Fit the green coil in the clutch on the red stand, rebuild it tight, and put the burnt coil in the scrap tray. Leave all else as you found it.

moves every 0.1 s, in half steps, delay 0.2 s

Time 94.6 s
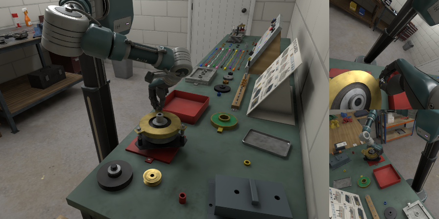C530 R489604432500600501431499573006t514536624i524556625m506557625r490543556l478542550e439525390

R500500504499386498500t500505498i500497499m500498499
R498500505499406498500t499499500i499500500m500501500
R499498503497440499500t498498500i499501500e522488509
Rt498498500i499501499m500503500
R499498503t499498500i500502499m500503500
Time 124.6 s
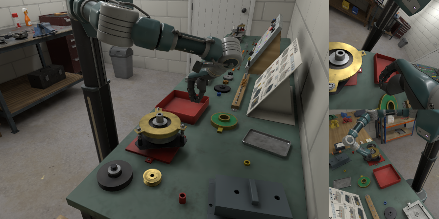C530 R525597430497600503453496588005t514536624i524555626m507556626r490543556l478542551e466525402

R516606501501598497500e446550480
R509610505502588499500e454552487
R503600505502568499500e466546494
R500578504499544498500
R497550504498522496500
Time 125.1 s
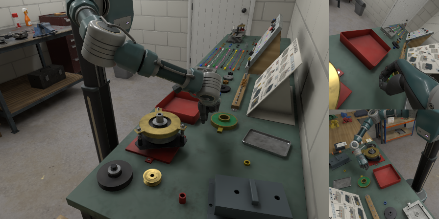C530 R532621430500600506533494594005t514536624i524555626m507556626r490543556l478542551e456536398

R497532504t501507498m499493496
R497514504t500505499m499494497r500499501
Rl501499501
Rt500506498r500499502
hold
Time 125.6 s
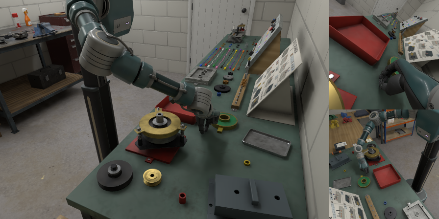C530 R532631430502600505546494588005t514535624i524555626m506556626r490543556l478542551e453542398

Rt501507498
Rt500504499i500499499m500497498
Rt500500501i500499500m500500501r500500499
Rt500499500i500501500m500501500
Rt500498500i500502500m500501500
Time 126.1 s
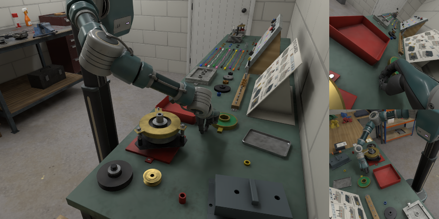C530 R532631430502600505546494589005t514536624i524555626m506557626r490542558l479541552e453542398

Rt500497500i499502500m500502499
Rt500496500i500503500m500503499
Rt501489500i500511499m500510499r500500502l500499502
Rt501488500i500511499m500510499r500500504l500499503
Rt501488501i500507500m500505500r500499503
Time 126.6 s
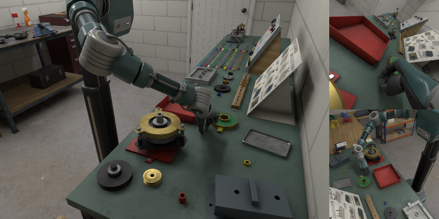C530 R532631430502600505546494589011t514534624i524559626m506560626r490542557l479541552e453542398

Rt501491501i500501500r500497504
Rr500498504l500500502
Rm501499500
Ri500499500
Rt500497501r500501502l500500502
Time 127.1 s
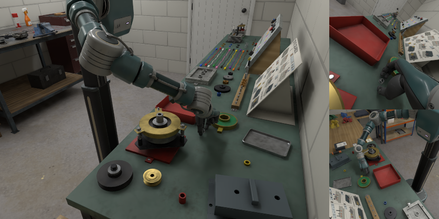C530 R532631430502600505546494589029t515523624i524567625m506567625r490539564l478540556e453542398

Rt500498501
R498498501500502500500
R498484501498512501500t500499500l501500501
R498464501498526501500t500502500i500498500m500498500l501499501
R497438499498548501500t500504499i500499500
R495428498498562501500t500508499i499498500m500497499r500500498l500500499e468416471
R494442501500554500500t500505500i500499500m499500500r499500500l500500501e477424480
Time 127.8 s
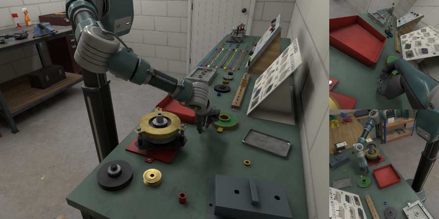C530 R532626429502600504556496583027t515523625i524565625m507566625r490540566l479539559e451539397

R497466504500534500500t500503500i500499500m500499500r499500500l500500501
R499484503501520502500t499500500i500501500m500501500r500500501
R499488503501516502500i500501500
R497486504500518500500
R497486504498518501500
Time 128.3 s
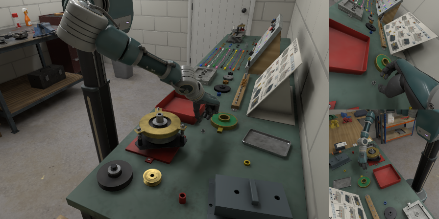C530 R532616429503600503581496558021t515529624i524565625m506564625r490540566l478539560e447524392

R497484504498516501500
R500488504500516500500
R497486504500518500500
R495486503499518503500e519458511
R495484504498516501500e502478504
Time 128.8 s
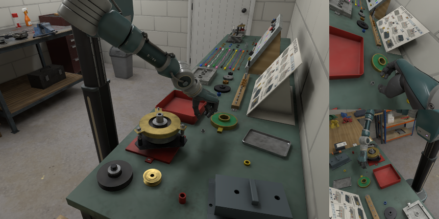C530 R532613428503600502589496546022t515528624i524565625m506565625r490540566l478539560e450514393

R495484507501524502500e463528483
R495474504500536500500e438556473
R495466498500546500500
R498462496497550499500
R496458497498560501500
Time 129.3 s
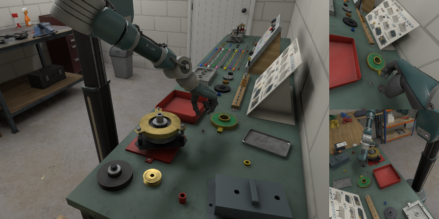C530 R531608428502600501597497525022t515528624i524565625m506565625r490540566l478539560e446513392

R494450492499578503500
R485450483501592502500
R477456476500598500500
R471470468499600503500e525500506
R465480459499600503500e530496507
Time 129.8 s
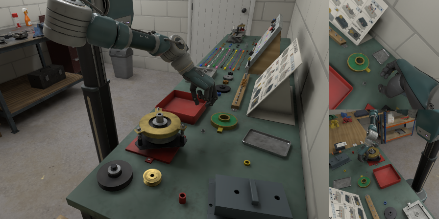C530 R529597425502600500593498463022t515528624i524565625m506565625r490540566l478539560e439520390

R459490453500600504500
R453496450502600504500
R452500448502600504500e524502508
R451502446502600504500e521498507
R456506450501600502500e519504506
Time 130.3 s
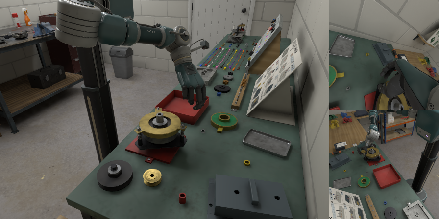C530 R519593413501600500532499405022t515528624i524565625m506565625r490540566l478539560e445522392

R462518459501600502500e522522509
R473526471501588502500e522524509
R483528484501570502500
R490520494501546502500
R494510501
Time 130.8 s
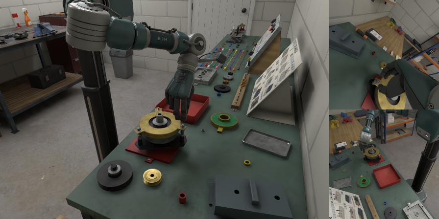C530 R510597402500600500453500412022t515528624i524565625m506565625r490540566l478539560e449524393

hold
hold
hold
R501514502
R502528504
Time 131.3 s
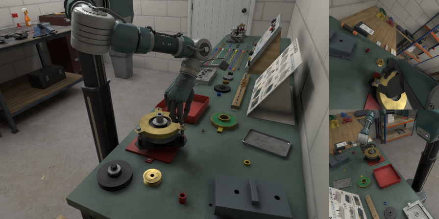C530 R509599402500600501441500419022t515528624i524565625m506565625r490540566l478539560e451527394

R500532504
R497524504t500502500i500498500m500498500
R496512502t500504500i500496500m500496500
Ri500496500m500496500
Rt500504500i500496500m500496500
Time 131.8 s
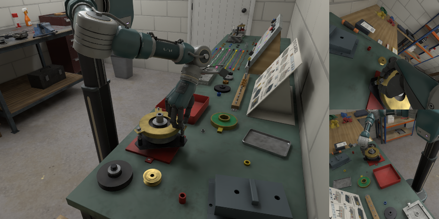C530 R510605402499600501441500419020t515529624i524564625m506564625r490540566l478539560e452529395

Rt500503500i500495500m500496500
Rt500503500m500496500
Rt500503500i500495500m500496500
Rt500499500i500500499m500496500
Ri500500499m500496500
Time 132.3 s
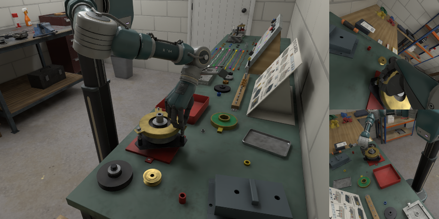C530 R510605402499600501441500419009t515534624i524558626m506557625r490540566l478539560e452530395

Rt501504499i499497499m500499500
R500500504500484500500t501510497i499494499m500497498r500500498l501501498
R500500504500454500500t502515496i498492498m499495497r500500497
R500500504499420498500t501513496m499495497l501500497e458480483
R500500504499392498500t501514496i498491497r500500497l500500497
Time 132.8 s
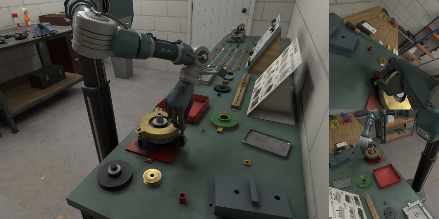C530 R509604402499600500447500415007t515535624i524558626m507556625r490540565l479539559e452530395

R499500503500376500500r500500497e410468471
R499500503502370499500r500500497l500500498
R499500503502370499500t499512496r500500497l501501498
R497500504501370497500e386482489
R497500504499382498500i499492497r500501497l500501498
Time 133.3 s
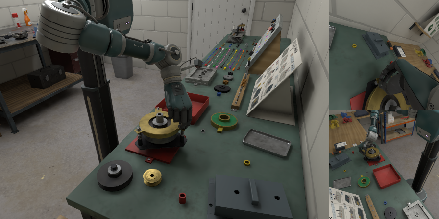C530 R509604402499600500540501408004t516537624i523557625m505554624r490540561l479540555e435524389

R498500505499400498500e435478499
R498500505500414500500
R498500505502422499500t499512496r500501498l500501498
R498500505502436499500
R498500505502446499500
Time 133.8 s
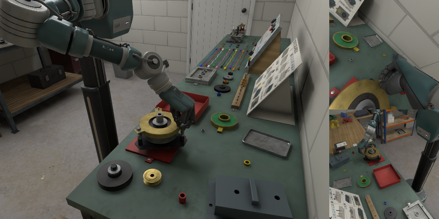C530 R509605402499600500597501475004t516537624i524557625m505554624r490541557l478541552e415519388

R500500504500452500500r499502499
R500500504500454500500
R500500504500452500500e504510498
R500500504500446500500
R500500504500440500500
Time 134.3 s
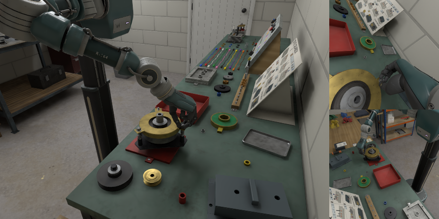C530 R509605401499600500598501520004t515537624i524557625m505554624r490543556l478542551e415515388

R500500504500436500500
R498500505500432500500e523544502
R498500505500412500500
R498500505500390500500
R500500504500374500500e606524512
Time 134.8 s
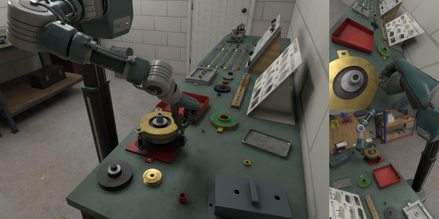C530 R509605401499600500574501567004t515537624i524556625m505554624r490543556l478542551e419522388

R498502505500370500500t499513495m501497499
R498500505500370500500e621512528
R498502505500370500500
R497502504498370501500e601498537
R497502504498372501500
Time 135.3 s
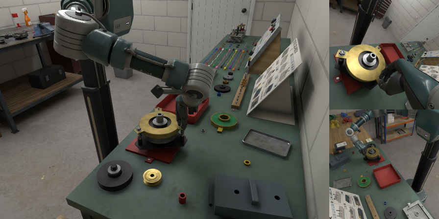C530 R510605402500600501477499597004t515536624i524556625m506554624r490543556l478542551e442528391

R497502504498386501500
R497502504498408501500e541492520
R496502502498444501500
R496500502496476502500m500498500
hold
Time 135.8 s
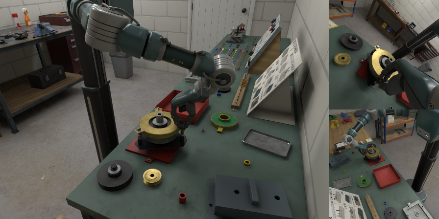C530 R510604402500600502408499539004t515536624i524556625m506554624r490543556l478542551e459527398

hold
Rt499512496i499494498m500499500
Rt500504499i500498500
R496502502497502499500t500499500i500501500m500501500
R496500502t500499500
R498498501t500499500i499502500m500503500
R498496501498508501500t500499500i500503500m500504501
